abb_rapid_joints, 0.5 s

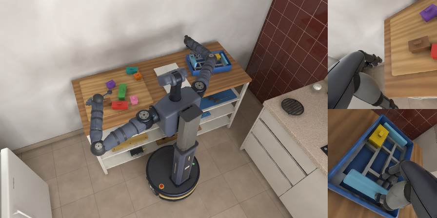R joints 97 62 -103 62 68 -98 112, 534 -608 133, 5 11 -99, -39 -91 -12, 14, tips 14 32 124, 23 61 125, 5 61 125, -10 43 56, -22 42 51. L joints 89 97 -69 127 -102 77 -140, 418 413 242, 0 0 -100, -99 -15 0, 96, tips 15 12 123, 21 -106 124, 4 -106 125, -13 -107 122, -28 -104 102. Torso joints 701. Base. Camera -690 633 1572, 49 -36 -79, -58 -81 1
T_ROB_R: MoveAbsJ [97.3,61.8,-102.8,62.3,68.1,-97.8,112.1], vmax, fine, tool0;
T_ROB_R: g_MoveTo 14.1;
T_ROB_R: Set_thumb [13.9,31.8,124.2];
T_ROB_R: Set_index [22.9,60.7,124.9];
T_ROB_R: Set_middle [5.4,61.0,125.3];
T_ROB_R: Set_ring [-9.8,43.2,56.0];
T_ROB_R: Set_little [-21.9,42.0,50.7];
T_ROB_L: MoveAbsJ [89.5,96.6,-69.4,127.2,-101.5,77.3,-139.7], vmax, fine, tool0;
T_ROB_L: g_MoveTo 96.0;
T_ROB_L: Set_thumb [15.0,12.0,123.1];
T_ROB_L: Set_index [21.1,-105.7,124.2];
T_ROB_L: Set_middle [4.0,-106.2,125.3];
T_ROB_L: Set_ring [-12.6,-106.9,121.5];
T_ROB_L: Set_little [-28.2,-104.4,102.2];
Set_torso [700.7];
Set_base [0.0,0.0,0.0];

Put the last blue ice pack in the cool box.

T_ROB_R: MoveAbsJ [94.8,61.6,-103.1,62.0,68.5,-95.3,113.3], vmax, fine, tool0;
T_ROB_R: g_MoveTo 0.0;
T_ROB_R: Set_thumb [17.3,60.0,113.1];
T_ROB_R: Set_index [20.8,45.3,119.0];
T_ROB_R: Set_middle [5.2,46.8,118.4];
T_ROB_R: Set_ring [-10.0,42.7,55.8];
T_ROB_R: Set_little [-21.4,41.6,51.0];
T_ROB_L: MoveAbsJ [89.6,96.5,-69.3,127.2,-101.5,77.4,-139.7], vmax, fine, tool0;
